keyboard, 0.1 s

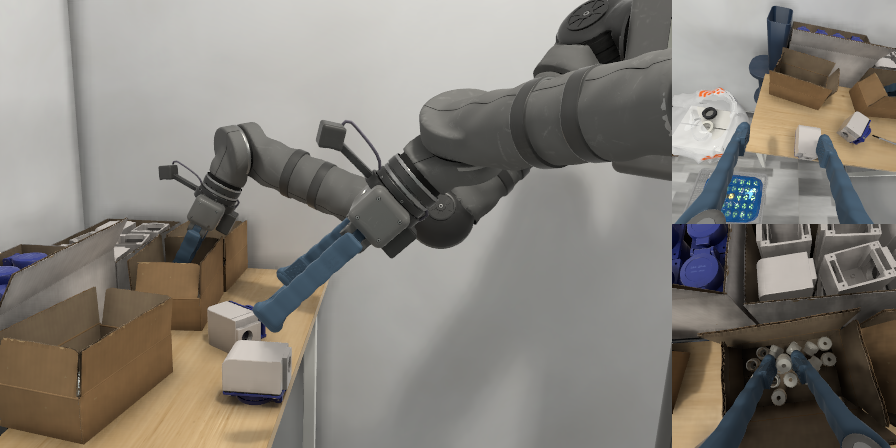R -267 332 977, -47 88 0, 1 0 100, 23. L -51 224 619, -71 70 8, 10 0 99, 100. Camera 389, 1 23 97, 100 -2 0

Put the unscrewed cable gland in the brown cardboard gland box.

R> x8
